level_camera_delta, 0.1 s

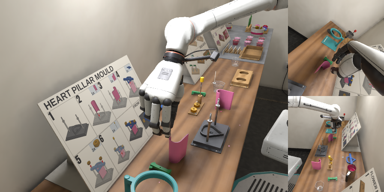R 68 436 641, 0 100 0, -48 0 -88, 23, tips 21 44 177, 34 89 178, 9 89 178, -14 57 94, -30 56 85. Base. Camera 560, 0 46 89, 100 0 0

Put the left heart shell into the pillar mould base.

R514500484501504500499t500500499i500500500m500500500r500501500l501500500 B500500500
